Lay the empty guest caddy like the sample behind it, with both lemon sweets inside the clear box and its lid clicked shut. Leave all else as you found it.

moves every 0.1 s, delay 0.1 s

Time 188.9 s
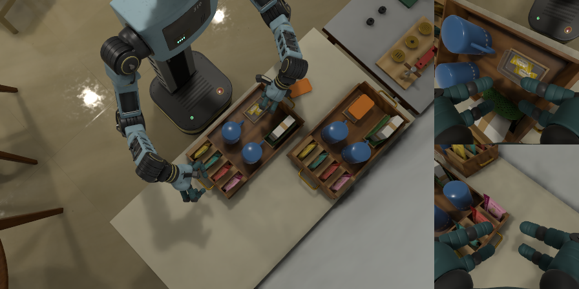C581 R492754256567571478487481403032t519475610i519524609m481524609r481476609e423768313 L550781334469590470534540585033t519525610i519475610m481475609r481525609e559762420

L509499506495524489500
L510499506495524489500
L510500506496524489500
L511500506496524489500
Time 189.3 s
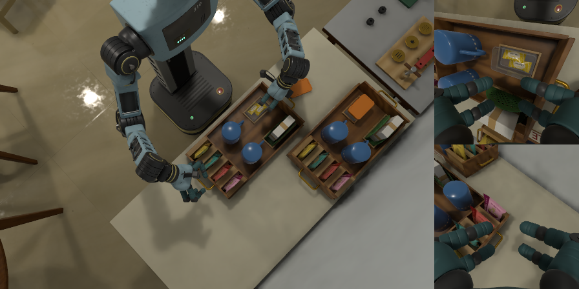C581 R492754256567571478487481403032t519475610i519524609m481524609r481476609e423768313 L553781336473592473559538571033t519525610i519475610m481475609r481525609e562759421

L511500506497524490500
L511500507497524490500
L511499507497524490500
L511500508497524490500
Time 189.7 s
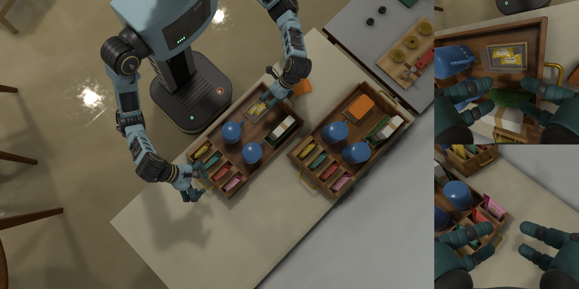C581 R492754256567571478487481403032t519475610i519524609m481524609r481476609e423768313 L557781338477595477581532550033t519525610i519475610m481475609r481525609e565756422

L512500508498524490500
L512500508498525491500
L513499508498525491500
L513499508498525491500
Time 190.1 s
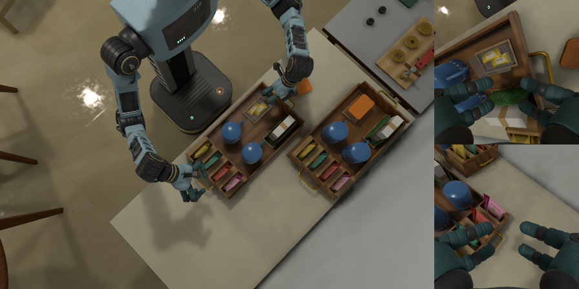C581 R492754256567571478487481403032t519475610i519524609m481524609r481476609e423768313 L560781340481596480592525529033t519525610i519475610m481475609r481525609e567753423

L513499508499525491500
L513500509499525491500
L513500509499525492500
L514500509500525492500
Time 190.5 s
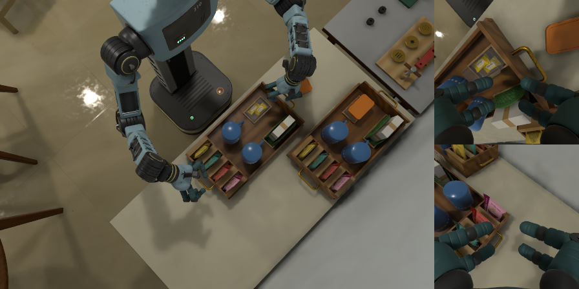C581 R492754256567571478487481403032t519475610i519524609m481524609r481476609e423768313 L565781343485598484599515499033t519525610i519475610m481475609r481525609e570750424

L515499509500525492500
L515499509500525492500
L515499510500525493500
L516500511501525493500
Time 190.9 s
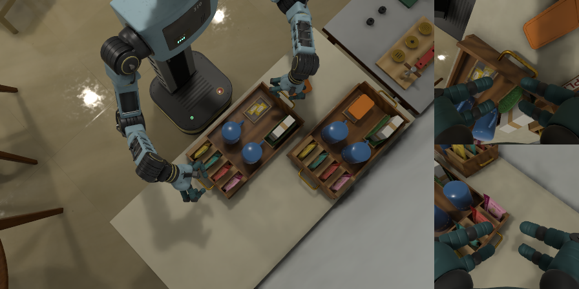C581 R492754256567571478487481403032t519475610i519524609m481524609r481476609e423768313 L569781345489599487597508476033t519525610i519475610m481475609r481525609e572748426

L516500512501526493500
L517500512502526494500
L518500513502526494500
L519500513502526494500
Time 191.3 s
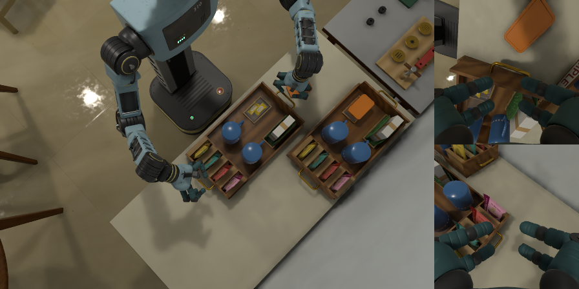C581 R492754256567571478487481403032t519475610i519524609m481524609r481476609e423768313 L574781349493599491587502450033t519525610i519475610m481475609r481525609e574745428

L520500514502526495500
L521499515502526495500
L522499517502526495500
L523500517502526496500
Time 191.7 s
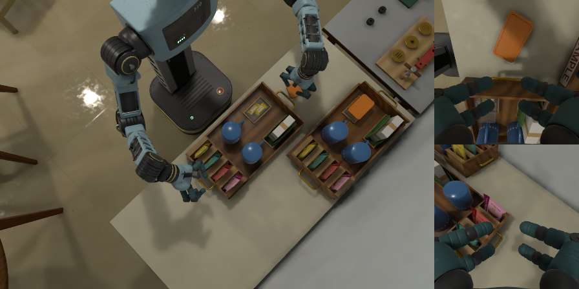C581 R492754256567571478487481403032t519475610i519524609m481524609r481476609e423768313 L581781354497600496567499426033t519525610i519475610m481475609r481525609e575742430

L524502518502526496500
L524503518503526497500
L522508517503523497500
L517515513502518498500
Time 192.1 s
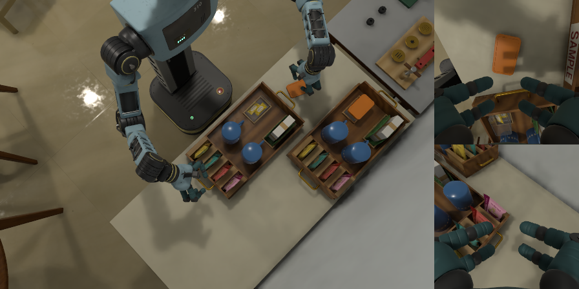C581 R492754256567571478487481403032t519475610i519524609m481524609r481476609e423768313 L588782359499600499548499412033t519525610i519475610m481475609r481525609e577739434

L511517509501512498500
L506513505
hold
hold
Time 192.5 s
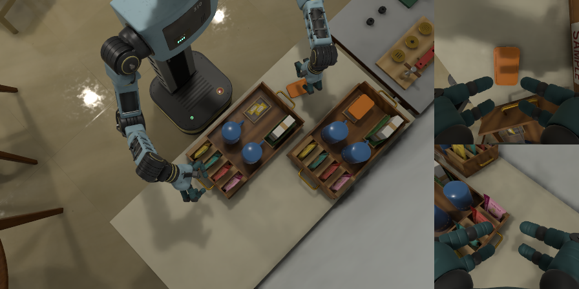C581 R492754256567571478487481403032t519475610i519524609m481524609r481476609e423768313 L591787361500600500538500408033t519525610i519475610m481475609r481525609e577740436

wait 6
L499500501
hold
hold
Lt500502502i500498502m500498503r500502503
L499499501t500510512i500489512m500489513r500511513
Lt500524520i500474520m500475521r500526521
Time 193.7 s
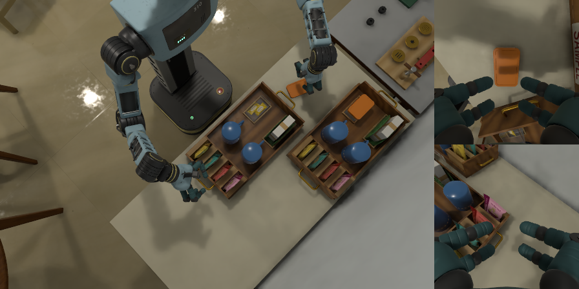C581 R492754256567571478487481403032t519475610i519524609m481524609r481476609e423768313 L591787361500600500538500408036t519526611i519474611m481474611r481526611e577740436

Lt500532518i500465518m500466518r500534518
Lt500529509i500470510m500470510r500530510
Lm500482503
Lt500508500i500491500m500491500r500509500
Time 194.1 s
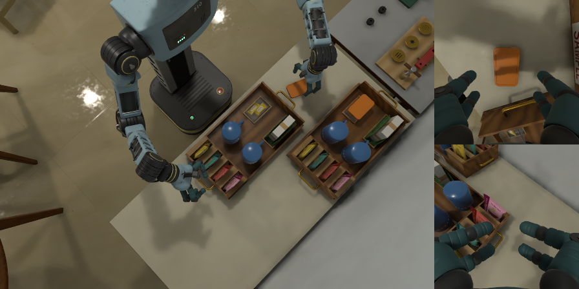C581 R492754256567571478487481403032t519475610i519524609m481524609r481476609e423768313 L591787361500600500538500408110t519563631i519437631m481438631r481563631e577740436

hold
Lt500501500
L499505501t500488500i500512500m500512500r500488500
L499516501
L499527501t500490500i500512500m500511500r500489500
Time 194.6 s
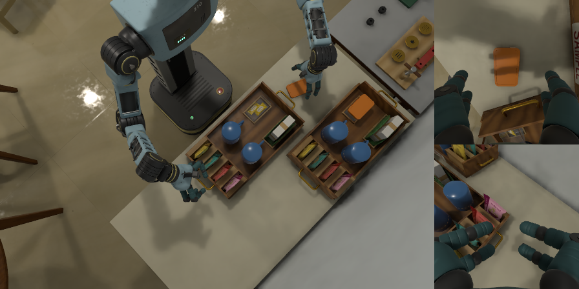C581 R492754256567571478487481403032t519475610i519524609m481524609r481476609e423768313 L591787361500600500538500408104t519559632i519439632m481440632r481560632e576740436

L500534500t500493500i500507500m500506500r500493500
L500536500500501500500t500497500i500505501m500505501r500495501
L500535500t500498500i500504500m500504500r500496500
L499530501t500497499i500504499r500497499
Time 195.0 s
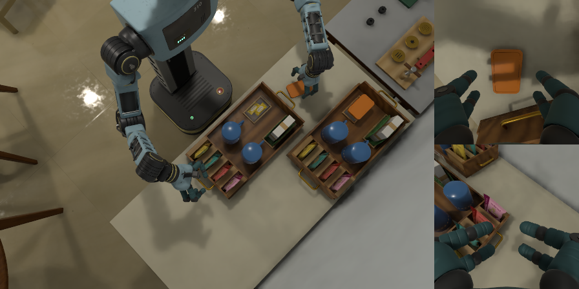C581 R492754256567571478487481403032t519475610i519524609m481524609r481476609e423768313 L591798361500600500538500407086t519551632i519449632m481449632r481551632e575744436

L499525501t500499499i500499499m500499499r500501499
L499518501500500500500t500497500i500505500m500505500r500495500
Lt500499500i500501500m500501500r500499500
Lt500496500i500506500m500505500r500494500
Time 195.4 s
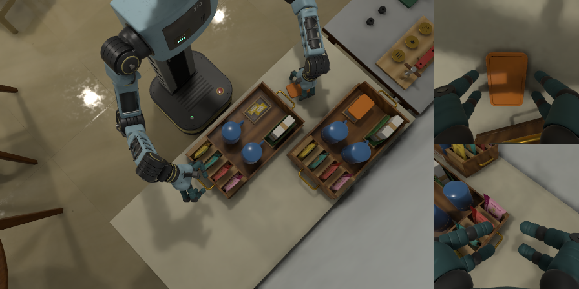C581 R492754256567571478487481403032t519475610i519524609m481524609r481476609e423768313 L591805361500600500538500407081t519549631i519452631m481452631r481548631e574746435

Lt500499500i500499500m500499500r500501500
Lt500501500m500499500r500501500
hold
Lt500501500
Lt500488500i500512500m500511500r500488500
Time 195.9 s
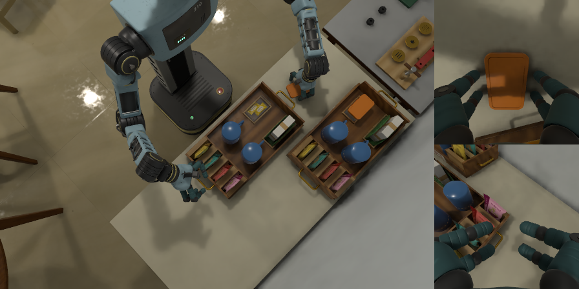C581 R492754256567571478487481403032t519475610i519524609m481524609r481476609e423768313 L591806361500600500538500407080t519548631i519452631m481452631r481548631e574746435

Lt500488500i500512500
Lt500489500i500511500m500511500r500489500
Li500510500m500511500r500490500
Lt500499500i500501500m500500499r500499500
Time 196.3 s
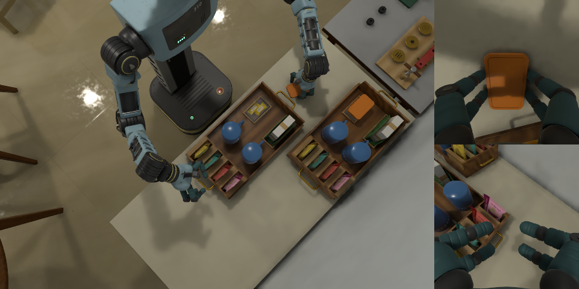C581 R492754256567571478487481403032t519475610i519524609m481524609r481476609e423768313 L591806361500600500538500407059t519537631i519462631m481462631r481537631e574746435

Lt500496499i500505499m500504499r500495499
Lt500492499i500510499m500510499r500489499
Lt500490499i500515498m500514498r500486498
Lm500514498
Lt500492499
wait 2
L500493501
L500483501
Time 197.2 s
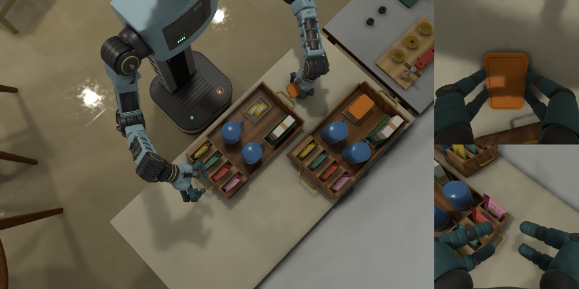C581 R492754256567571478487481403032t519475610i519524609m481524609r481476609e423768313 L591805361500600500538500407057t519536631i519463631m481463631r481536631e574746435

L501469504500499500500
L504458509500498500500
L506454517500494500500
L504457525500489500500
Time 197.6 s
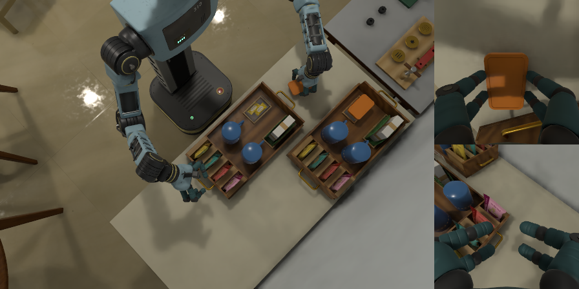C581 R492754256567571478487481403032t519475610i519524609m481524609r481476609e423768313 L592795363500600500539500408057t519536631i519463631m481463631r481536631e575742438

L491464521500485500500
L471470505500483500500
L453476486500484500500
L442480471500486500500e498506469
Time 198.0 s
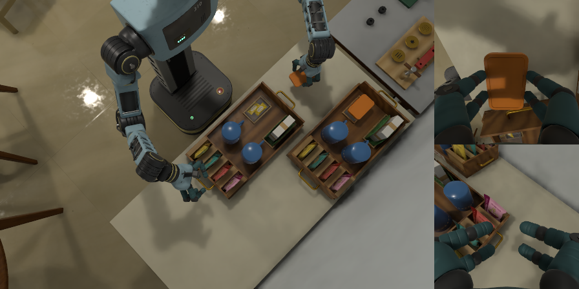C581 R492754256567571478487481403032t519475610i519524609m481524609r481476609e423768313 L586785366500600500554499416057t519536631i519463631m481463631r481536631e576740441

L439483464501488500500e498504459
L438485461500490500500e498498453
L438488459500492501500e497493449
L439490458500493501500e495489446
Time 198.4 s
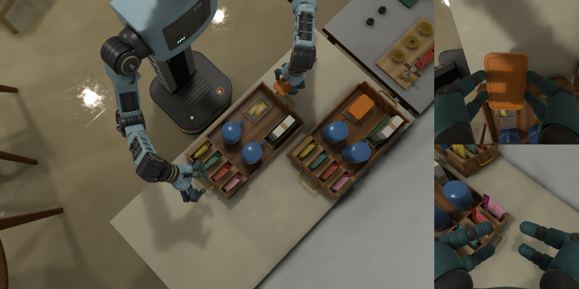C581 R492754256567571478487481403032t519475610i519524609m481524609r481476609e423768313 L568780353501600500563500423057t519536631i519463631m481463631r481536631e576740428

L441492457500494501500e491489445
L443494457500495500500e488486445
L447497460499495500500e484489449
L452503464499496500500e481494455
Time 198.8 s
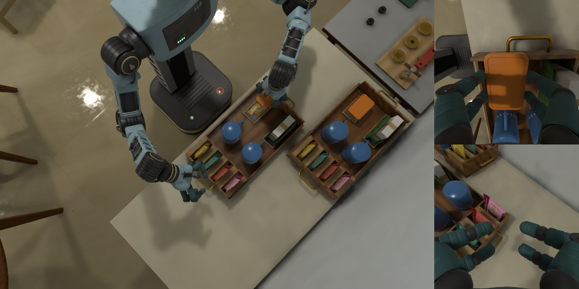C581 R492754256567571478487481403032t519475610i519524609m481524609r481476609e423768313 L550779340501600501568500427057t519536631i519463631m481463631r481536631e573737411

L463511473
L477521483499498500500
L488522492
L496516498
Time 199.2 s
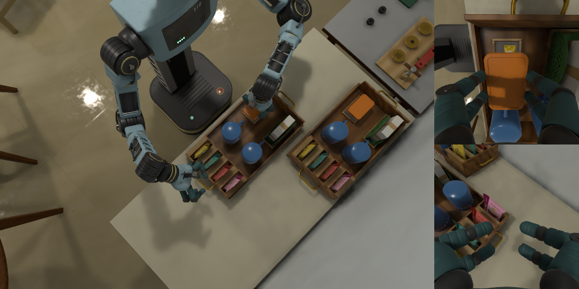C581 R492754256567571478487481403032t519475610i519524609m481524609r481476609e423768313 L541783332501600501570500429057t519536631i519463631m481463631r481536631e568738403

L499508501
hold
hold
hold
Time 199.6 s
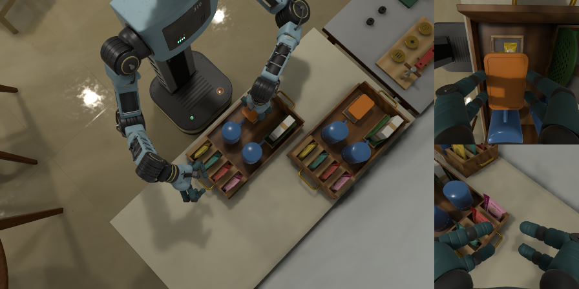C581 R492754256567571478487482403032t519475610i519524609m481524609r481476609e423768313 L541785332501600500570500429057t519536631i519463631m481463631r481536631e568738403

hold
hold
hold
L501500502
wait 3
L500499501
hold
hold
L507502507
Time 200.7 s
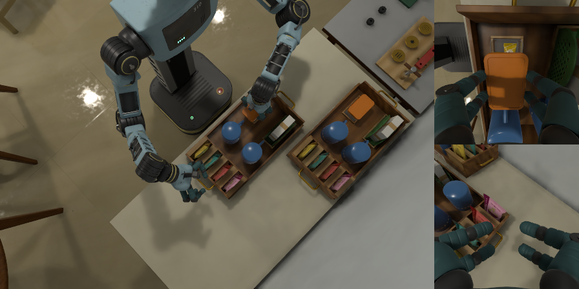C581 R492754256567571478487481403032t519475610i519524609m481524609r481476609e423768313 L541786332501600500570500429057t519536631i519463631m481463631r481536631e568739403

L513506513500500501500
L514512514
L510516510
L505514506
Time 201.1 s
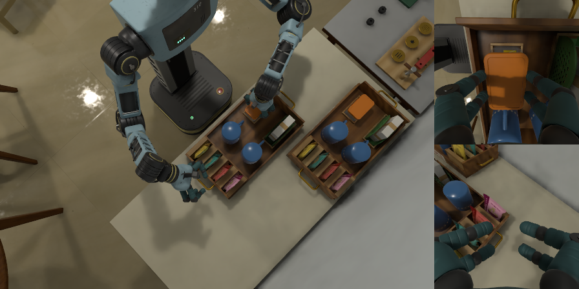C581 R492754256567571478487481403032t519475610i519524609m481524609r481476609e423768313 L545789335500600500570500429057t519536631i519463631m481463631r481536631e570740407

hold
hold
hold
hold
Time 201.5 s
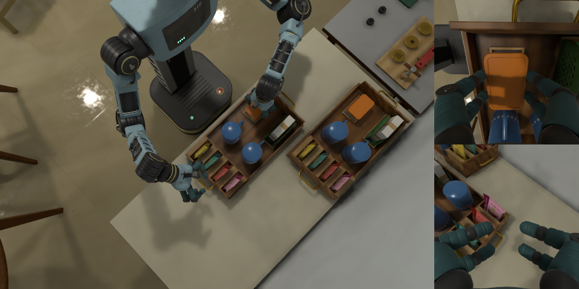C581 R492754256567571478487481403032t519475610i519524609m481524609r481476609e423768313 L545791336500600500570500429057t519536631i519463631m481463631r481536631e570740408

L499502501501501499500
L499504501
L499505501
L500505501
L500504501
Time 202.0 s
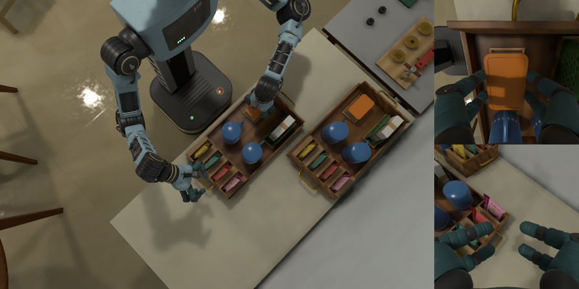C581 R492754256567571478487481403032t519475610i519524609m481524609r481476609e423768313 L545792336501600501570501428057t519536631i519463631m481463631r481536631e569741407

L500504501
hold
hold
hold
L500502501t500485497i500525495m500523496r500477495
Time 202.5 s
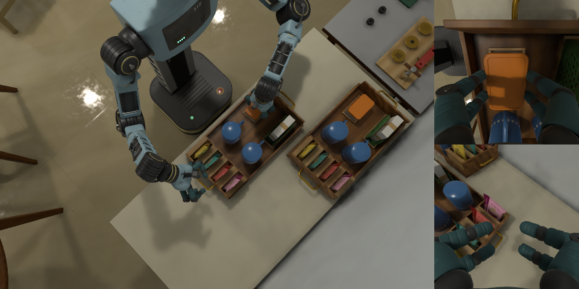C581 R492754256567571478487481403032t519475610i519524609m481524609r481476609e423768313 L545793335501600501570500428056t519535631i519463631m481463631r481535631e569741407

L500504501t500476494i500538488m500537489r500464488
L500507501t500474493i500541486m500540487r500461486
L499509501
L499511501m500540487
L500513501501501500500r500462487
L500515501
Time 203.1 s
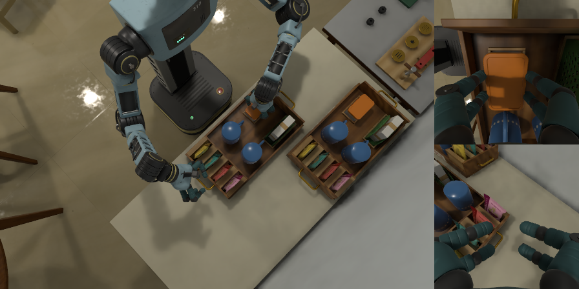C581 R492754256567571478487481403032t519475610i519524609m481524609r481476609e423768313 L545794335501600501569500428055t519534630i519463631m481463631r481535631e569741407

L500517501
L500518501
L500521501
L501501500500500500500
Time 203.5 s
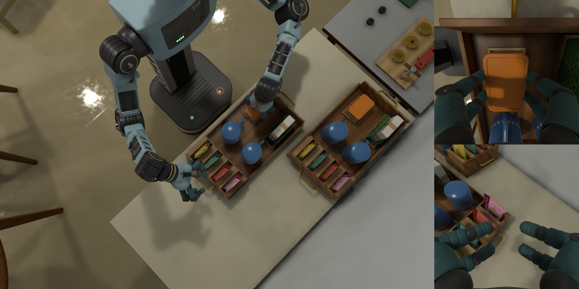C581 R492754256567571478487481403032t519475610i519524609m481524609r481476609e423768313 L545795335501600501569500428055t519534630i519463631m481463631r481535631e569741407

L501499501
hold
R500499501 L500499501
hold
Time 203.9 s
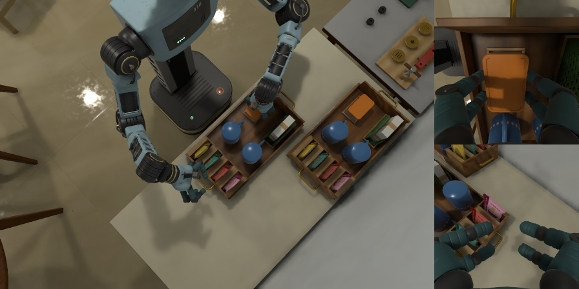C581 R492754256567571478487482403032t519475610i519524609m481524609r481476609e423768313 L545794335501600501569501428055t519534630i519463631m481463631r481535631e569742407

hold
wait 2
Lt500478495i500535490m500535490r500467490
L499499502t500491499i500515498m500515498r500485498
Lt500501500i500499500m500499500r500501500
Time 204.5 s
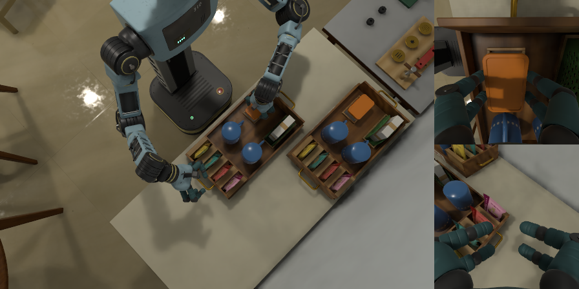C581 R492754256567571478487481403032t519475610i519524609m481524609r481476609e423768313 L545794335501600501569501428056t519535630i519463631m481463631r481535631e569742407

Lt500503500i500497500m500497500r500503500
L500500502t500504500i500496500m500496500r500504500
Lt500511500i500491500m500491500r500510500
Lm500492500
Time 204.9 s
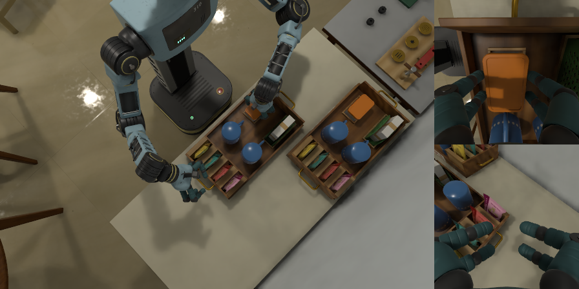C581 R492754256567571478487481403032t519475610i519524609m481524609r481476609e423768313 L545794335501600501569500428067t519540630i519458631m481458631r481540631e569742407

Lt500506501i500496500m500496500r500506500
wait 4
L500499501
L500490501
L501479501
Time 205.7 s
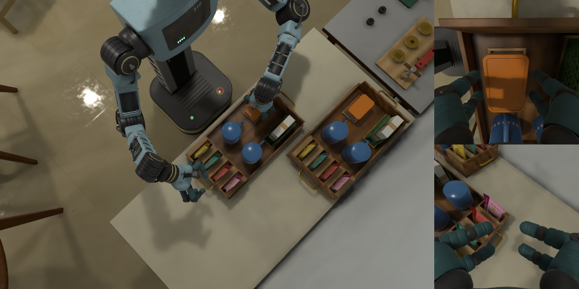C581 R492754256567571478487481403032t519475610i519524609m481524609r481476609e423768313 L545794335501600501569501428077t519546631i519453631m481454631r481546631e569741407

L508469505498495500500
L516464511496489500500
L526466516494482500500
L531472520492478500500
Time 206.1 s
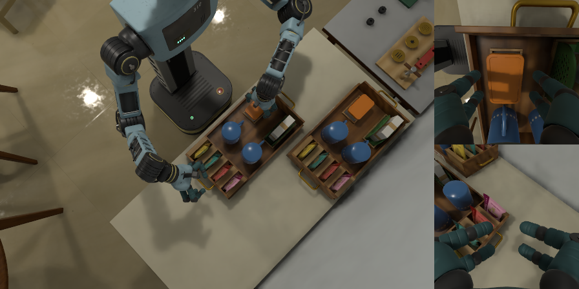C581 R492754256567571478487482403032t519475610i519524609m481524609r481476609e423768313 L548784337501600498575498434077t519546631i519453631m481454631r481546631e572738411

L535477521491476500500
L536481522491476500500
L536482522491476500500
L536482522491475500500
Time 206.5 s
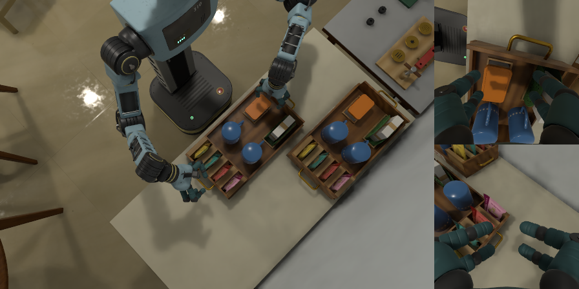C581 R492754256567571478487482403032t519475610i519524609m481524609r481476609e423768313 L558778343502599490588493453077t519546631i519453631m481454631r481546631e577737423

L536482522491475500500
L536483522491475500500
L536483521491475500500
L535483521491475500500
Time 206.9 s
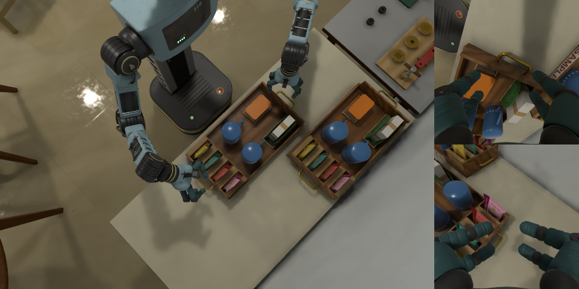C581 R492754256567571478487482403032t519475610i519524609m481524609r481476609e423768313 L570772350507598480598490482077t519546631i519453631m481454631r481546631e579735435

L535483521490476500500
L535482521490476500500
L535483522490476500500
L536483522491475500500
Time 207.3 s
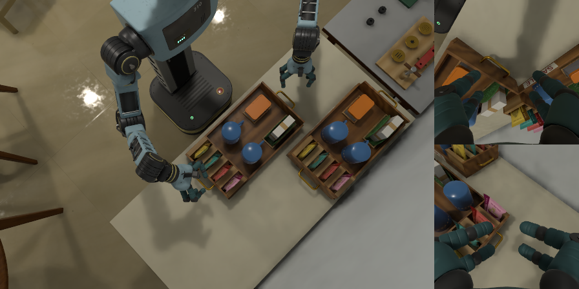C581 R492754256567571478487481403032t519475610i519524609m481524609r481476609e423768313 L581767356513595472599489509077t519546631i519453631m481454631r481546631e579732446

L535483521491475500500
L535483521491475500500
L535482521490475500500
L535482521490475500500
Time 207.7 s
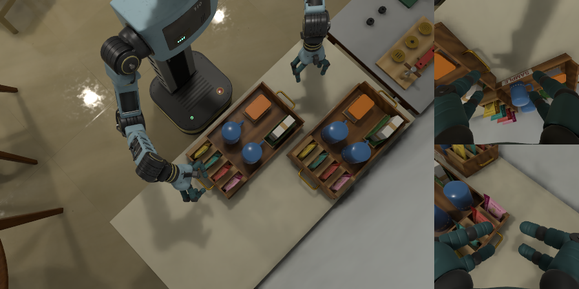C581 R492754256567571478487481403032t519475610i519524609m481524609r481476609e423768313 L592762363521592468593492536077t519546631i519453631m481454631r481546631e578728455

L535482521490475500500
L535483520491475500500
L533484520491477500500
L531485518492479500500
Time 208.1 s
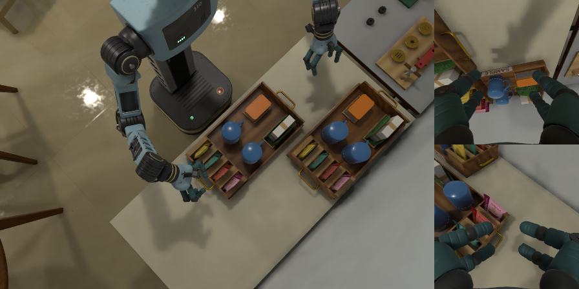C581 R492754256567571478487481403032t519475610i519524609m481524609r481476609e423768313 L602757368528589465582496557077t519546631i519453631m481454631r481546631e576724462

L522489514494484499500
L513492508
hold
hold
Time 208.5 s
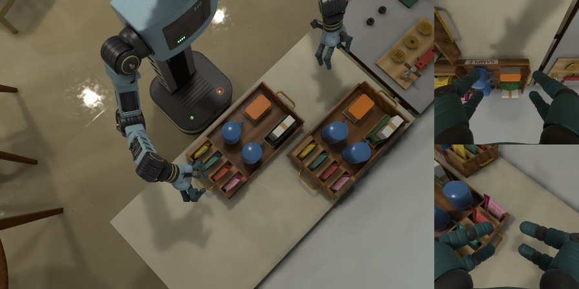C581 R492754256567571478487481403032t519475610i519524609m481524609r481476609e423768313 L609754372535587465571500570077t519546631i519453631m481454631r481546631e575722465

hold
L499500501500500500500
hold
hold
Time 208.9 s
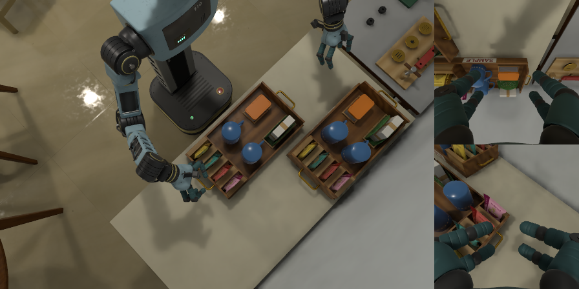C581 R492754256567571478487481403032t519475610i519524609m481524609r481476609e423768313 L610754372535587465571500570077t519546631i519453631m481454631r481546631e575722465

hold
hold
hold
hold
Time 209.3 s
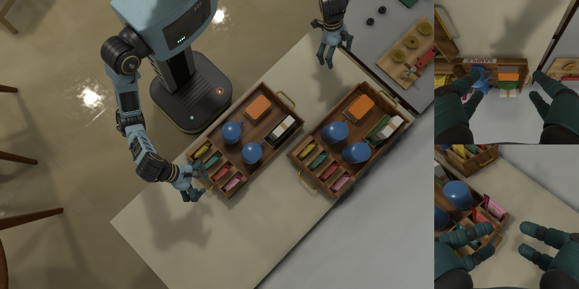C581 R492754256567571478487481403032t519475610i519524609m481524609r481476609e423768313 L610754373535587465571500570077t519546631i519453631m481454631r481546631e575722465

done
